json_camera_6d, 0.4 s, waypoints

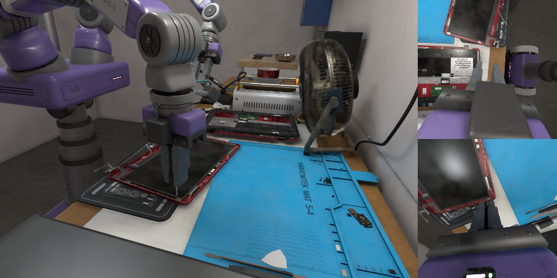R -58 64 441, -1 91 41, 84 23 -49, 10. L -32 -181 782, -23 96 -15, -93 -17 33, 24. Camera 298, 2 -91 -41
{"right": {"position": [-0.058, 0.064, 0.441], "rotation": [0.537, -0.337, 0.773, 0.844, 0.231, -0.485], "gripper": 0.010}, "left": {"position": [-0.032, -0.181, 0.782], "rotation": [-0.296, -0.215, -0.931, -0.928, -0.167, 0.334], "gripper": 0.024}}

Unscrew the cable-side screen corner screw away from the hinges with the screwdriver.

{"right": {"position": [-0.058, 0.065, 0.441], "rotation": [0.998, -0.015, 0.064, 0.065, 0.407, -0.911], "gripper": 0.000}, "left": {"position": [-0.032, -0.182, 0.782], "rotation": [-0.296, -0.217, -0.930, -0.928, -0.167, 0.335], "gripper": 0.024}}
